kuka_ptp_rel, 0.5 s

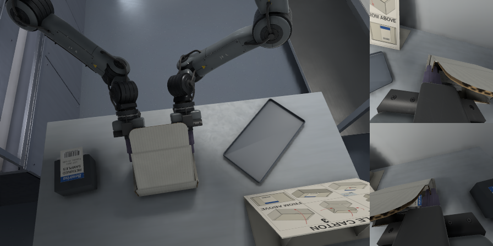R joints 13 14 -82 74 45 -28 38, 430 15 992, 82 22 -53, 25 -97 -2, 2. L joints 16 27 -98 81 77 -48 50, 380 190 991, 81 23 -53, 29 -96 3, 2. Torso joints 754. Base. Camera 691 207 1792, -45 -5 -89, -12 99 0

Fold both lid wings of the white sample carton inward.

R: PTP_REL {A1 -3.03, A2 -9.02, A3 -2.61, A4 -23.49, A5 11.26, A6 22.38, A7 7.93}
R: GRIP(0.5)
L: PTP_REL {A1 -9.06, A2 -12.68, A3 7.65, A4 -25.76, A5 4.91, A6 19.82, A7 4.97}
L: GRIP(0.0)
